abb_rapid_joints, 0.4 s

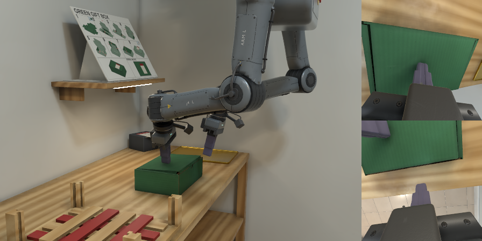R joints -15 15 -54 109 36 -72 18, 244 -26 921, 21 11 -97, 3 -99 -10, 0. L joints -2 3 -15 87 -52 -64 67, 376 40 896, 9 -34 -94, -2 -94 34, 0. Torso joints 656. Base. Camera -170 1205 1241, 38 -91 -16, -92 -39 1
T_ROB_R: MoveAbsJ [-15.2,14.8,-54.2,108.6,36.0,-72.4,17.9], vmax, fine, tool0;
T_ROB_R: g_MoveTo 0.0;
T_ROB_L: MoveAbsJ [-1.8,2.8,-15.3,86.5,-52.1,-64.2,66.5], vmax, fine, tool0;
T_ROB_L: g_MoveTo 0.0;
Set_torso [655.9];
Set_base [0.0,0.0,0.0];

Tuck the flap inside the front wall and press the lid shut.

T_ROB_R: MoveAbsJ [-14.8,15.6,-55.8,109.4,37.5,-72.9,18.0], vmax, fine, tool0;
T_ROB_L: MoveAbsJ [-3.9,6.6,-19.1,90.7,-46.3,-62.7,64.8], vmax, fine, tool0;
Set_base [-0.1,0.1,0.0];
